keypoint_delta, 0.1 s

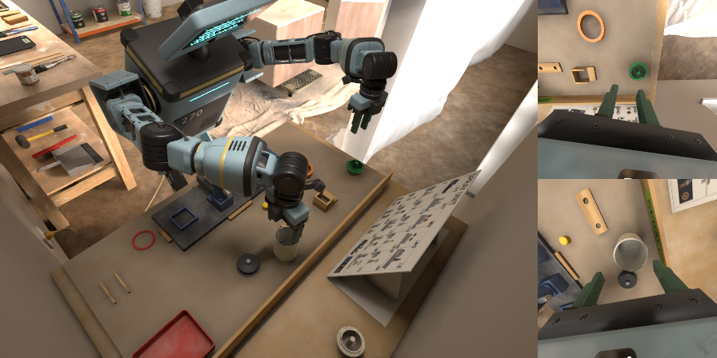R 71 682 451, 0 100 0, 61 0 -79, 85. L 319 599 784, 1 100 -1, 84 0 54, 32. Base. Camera 835, 4 74 67, 100 -5 0

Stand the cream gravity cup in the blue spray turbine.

R508504503501500499501500499 L527500511501500501501500500 B500500500
